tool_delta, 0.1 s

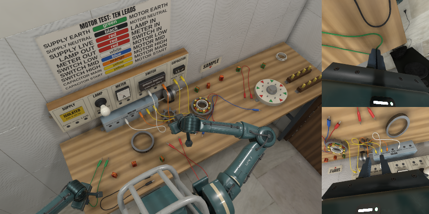R 59 1044 612, -27 82 50, -87 1 -49, 26. L -368 1258 307, -5 100 1, -24 0 -97, 2. Base. Camera 1288, -1 83 56, 100 1 0

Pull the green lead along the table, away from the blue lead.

R500500500 L501507516501504500498 B500500500
